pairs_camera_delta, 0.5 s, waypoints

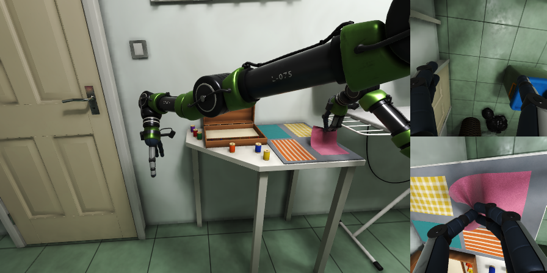R 560 -35 882, 2 80 60, 8 59 -80, 0, tips 0 -10 144, 12 1 145, -12 1 145. L -191 103 761, 4 92 38, 7 38 -92, 126, tips 0 75 145, 12 -74 147, -12 -74 147. Base. Camera 1200, -4 -92 -39

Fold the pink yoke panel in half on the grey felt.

R: position x=+2 y=+19 z=-23 rotation rx=+12.2 ry=-0.3 rz=+0.8 thumb thumb_x=+0 thumb_y=+26 thumb_z=-16 index index_x=+0 index_y=-20 index_z=-12 middle middle_x=+0 middle_y=-19 middle_z=-12 | L: position x=+0 y=+0 z=+0 | base forward=+0 left=+0 turn_left=+0.0
